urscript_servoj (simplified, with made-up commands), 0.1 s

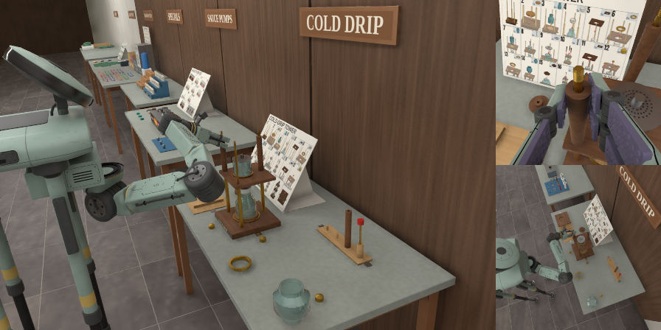R joints 46 102 -59 136 -118 89 75, 687 175 338, 84 22 -50, 26 -97 1, 20. Torso joints 601. Base. Camera 212 -1287 854, 34 86 -38, 92 -39 -7
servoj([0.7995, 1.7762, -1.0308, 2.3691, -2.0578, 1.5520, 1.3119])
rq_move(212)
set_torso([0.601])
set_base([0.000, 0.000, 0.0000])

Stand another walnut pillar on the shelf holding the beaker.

servoj([0.7997, 1.7763, -1.0310, 2.3704, -2.0593, 1.5521, 1.3128])
rq_move(180)
set_base([0.000, 0.000, -0.0001])
